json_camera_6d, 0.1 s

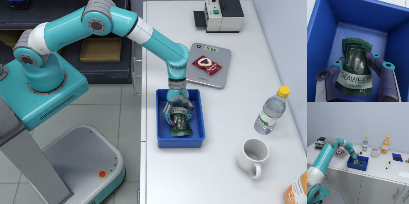R 87 64 1005, 6 91 41, -96 16 -21, 43, tips 0 -34 122, 10 23 123, -10 25 123. Camera 880, 0 -59 -81
{"arm": {"position": [0.087, 0.064, 1.005], "rotation": [0.256, 0.381, -0.889, -0.965, 0.159, -0.210], "gripper": 0.043, "thumb": [0.000, -0.034, 0.122], "index": [0.010, 0.023, 0.123], "middle": [-0.010, 0.025, 0.123]}}

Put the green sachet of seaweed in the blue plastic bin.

{"arm": {"position": [0.087, 0.066, 1.009], "rotation": [0.258, 0.381, -0.888, -0.964, 0.161, -0.210], "gripper": 0.042, "thumb": [0.000, -0.032, 0.122], "index": [0.010, 0.023, 0.123], "middle": [-0.010, 0.024, 0.123]}}
